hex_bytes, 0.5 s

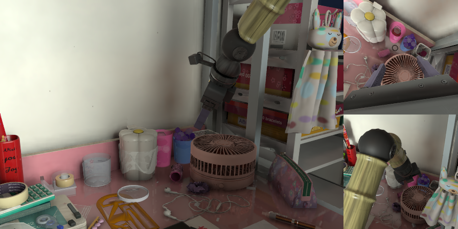R 91 208 837, -28 85 45, 32 -36 88, 85. Camera 394, 0 24 97, 100 -2 0

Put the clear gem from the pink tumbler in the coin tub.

80780984780D8168533A3
